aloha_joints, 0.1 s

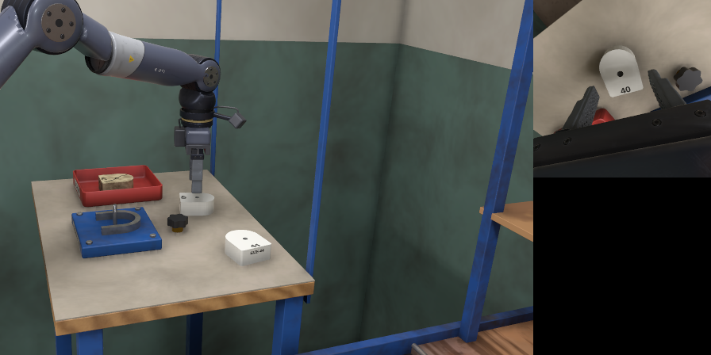R joints -14 58 45 0 76 -143, 657 151 868, 0 -1 -100, -39 -92 0, 70. Torso joints 428. Camera 106 -911 1296, 53 78 -33, 84 -55 7
[-0.250, 1.019, 0.786, -0.005, 1.334, -2.488, 0.63, 0.428]

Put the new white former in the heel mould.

[-0.251, 1.024, 0.780, -0.008, 1.338, -2.485, 0.63, 0.428]
